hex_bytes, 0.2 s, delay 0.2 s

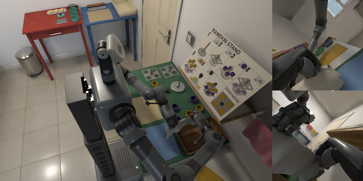R 343 970 586, -4 77 64, -29 -62 73, 0, tips 17 46 120, 24 58 125, 6 57 124, -13 52 121. L 197 976 532, 28 87 -41, -30 48 82, 0, tips 16 -46 120, 24 -57 125, 6 -57 124, -13 -52 121. Base. Camera 1148, -1 77 64, 100 1 0

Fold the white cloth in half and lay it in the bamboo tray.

6C27FE8457ED7C5804FFF8008008008008008008008008008008008006C780582384B7EB7E7FFF800800800800800800800800800800800800800800800
